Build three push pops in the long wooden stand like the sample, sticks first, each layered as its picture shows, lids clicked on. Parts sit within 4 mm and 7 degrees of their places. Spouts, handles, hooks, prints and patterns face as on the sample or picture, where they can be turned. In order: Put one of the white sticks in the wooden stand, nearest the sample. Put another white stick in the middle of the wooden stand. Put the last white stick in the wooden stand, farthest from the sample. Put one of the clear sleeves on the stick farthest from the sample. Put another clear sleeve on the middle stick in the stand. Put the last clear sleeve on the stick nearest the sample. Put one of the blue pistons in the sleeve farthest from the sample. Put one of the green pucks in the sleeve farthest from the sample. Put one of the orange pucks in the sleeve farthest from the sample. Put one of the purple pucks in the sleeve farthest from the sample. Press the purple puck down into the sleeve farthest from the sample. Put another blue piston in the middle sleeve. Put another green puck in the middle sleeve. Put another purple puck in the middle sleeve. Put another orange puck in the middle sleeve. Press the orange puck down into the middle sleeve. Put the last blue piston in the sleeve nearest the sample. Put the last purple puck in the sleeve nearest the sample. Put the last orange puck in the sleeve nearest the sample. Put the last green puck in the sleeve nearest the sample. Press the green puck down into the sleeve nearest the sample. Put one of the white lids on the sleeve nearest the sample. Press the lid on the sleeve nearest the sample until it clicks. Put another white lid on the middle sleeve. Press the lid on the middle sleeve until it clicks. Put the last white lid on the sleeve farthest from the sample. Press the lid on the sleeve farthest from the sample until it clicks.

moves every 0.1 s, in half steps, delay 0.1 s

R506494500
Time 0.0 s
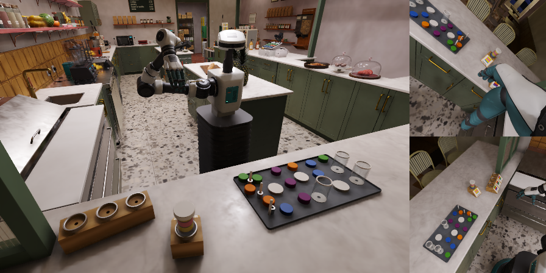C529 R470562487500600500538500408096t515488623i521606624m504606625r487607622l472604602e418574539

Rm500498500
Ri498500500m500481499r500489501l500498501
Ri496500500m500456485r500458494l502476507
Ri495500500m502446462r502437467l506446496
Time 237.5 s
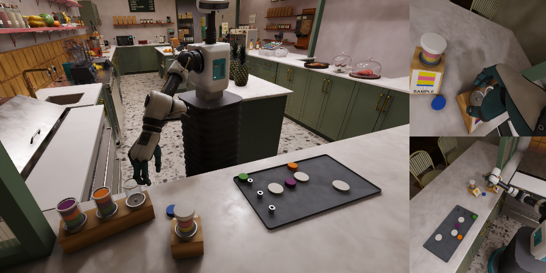C529 R460604376501600500459500409050t515514625i524578625m507580625r490540566l478539560e445590468

R545588506500524503500
R532590506500514500500
R520580504500508500500
R511562504
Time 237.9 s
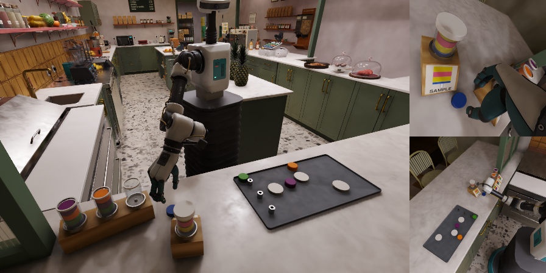C529 R469623377500600501446501416052t515514624i524580625m507581625r490540566l478539560e461601471

R505536503
hold
R500498503
hold
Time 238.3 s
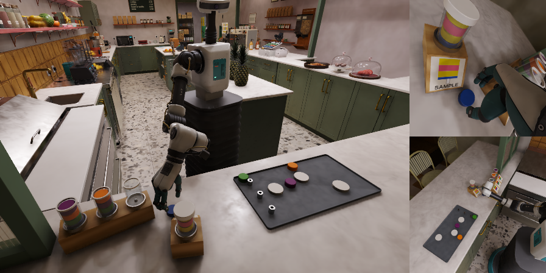C529 R470630377500600500445500416052t515514624i524580625m507581625r490540566l478539560e463604473

R500496503
R500508503
R503528503
R503542503
R500542503
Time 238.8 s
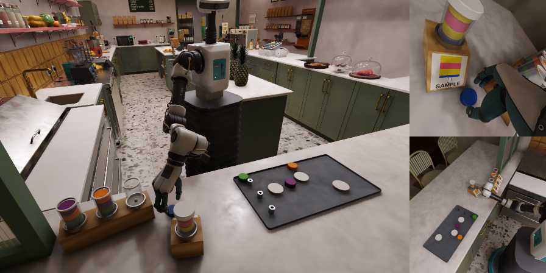C529 R470633377500600500445500416052t515514624i524580625m507581625r490540566l478539560e464605474

R500528503
hold
R503498503
hold
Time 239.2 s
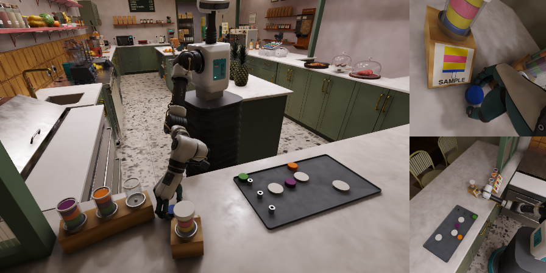C529 R470640377500600501445500416052t515514624i524580625m507581625r490540566l478539560e464606475

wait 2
Rt500506500i500495500m500495500
hold
Rt500506500i500495500m500495500
Rt500504500i500495500m500495500
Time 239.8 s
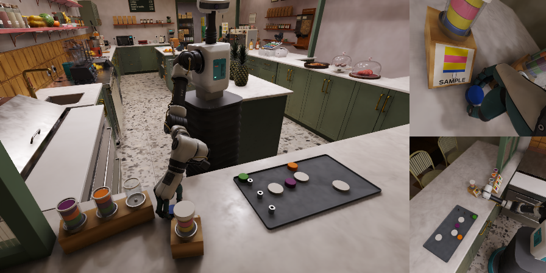C529 R470640377500600500445500416046t515517624i524578625m507578625r490540566l478539560e465606475

R500496503t500504500i500495500
Rt500501500i499500500m499500500
Rt500509498i499498499m500498499r500500499l501500499
Rt501517497i499494499m500494498r500500497l501500497
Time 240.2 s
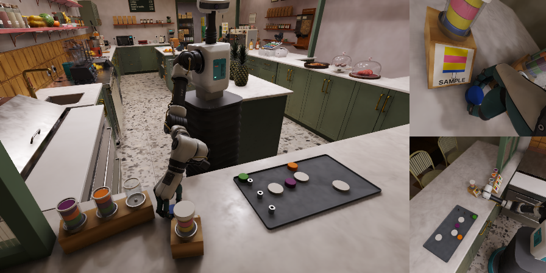C529 R470640377500600500445500416040t515519625i524574625m506574625r490540566l478539560e464606475

R500490503t502520495i499491498m500491497
R500470503t502518496r500500497l501500497
R500444503t501519495i499489498m500489497r500500497
R496420501r500500497l501500498
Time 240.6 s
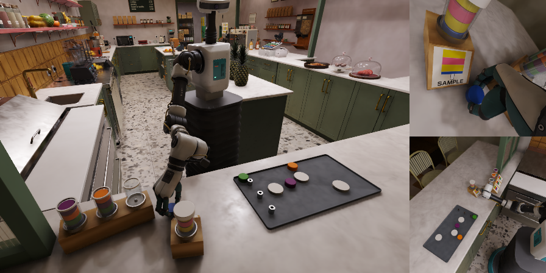C529 R470637377500600500445500416037t515522624i524573625m506574625r490540562l479539556e464606475

R490404501500496500500r500500497l500500498
R479394500500494500500l500500498
R472394501500490500500r500501497l500500498
R463398500500488500500
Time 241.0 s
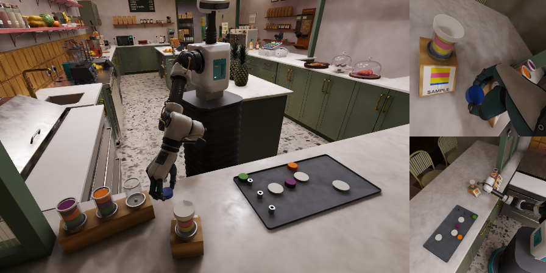C529 R467617376500600500448500415037t515522624i524573625m507574625r490540559l479539554e460600470

R456400499500486500500
R446410497500484500500t502519495r499501499l500501499
R438426496500480500500
R434458497500480500500
